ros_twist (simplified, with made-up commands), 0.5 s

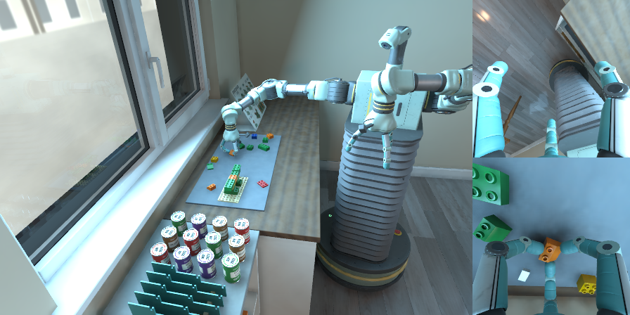R 228 -723 20, 1 0 -100, 97 -24 1, 29, tips 0 -21 131, 20 12 131, -21 10 133. L 511 -15 319, 0 0 -100, 0 -100 0, 142, tips 0 82 147, 71 -41 147, -71 -41 147. Base. Camera 1468 -18 841, -75 -42 -51, -45 89 -7

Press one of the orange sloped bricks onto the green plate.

right_twist: {linear: {x: 0.090, y: 0.058, z: 0.178}, angular: {x: -0.01, y: 0.00, z: 1.49}}
right_gripper: {position: 0.002}
right_thumb: {thumb_x: 0.000, thumb_y: 0.008, thumb_z: -0.002}
right_index: {index_x: -0.001, index_y: -0.002, index_z: 0.004}
right_middle: {middle_x: -0.002, middle_y: 0.000, middle_z: 0.007}
left_twist: {linear: {x: 0.000, y: 0.000, z: 0.000}, angular: {x: 0.00, y: 0.00, z: 0.00}}
left_gripper: {position: 0.142}
left_thumb: {thumb_x: 0.000, thumb_y: 0.000, thumb_z: 0.000}
left_index: {index_x: 0.000, index_y: 0.000, index_z: 0.000}
left_middle: {middle_x: 0.000, middle_y: 0.000, middle_z: 0.000}
cmd_vel: {linear: {x: 0.000, y: 0.000}, angular: {z: 0.000}}
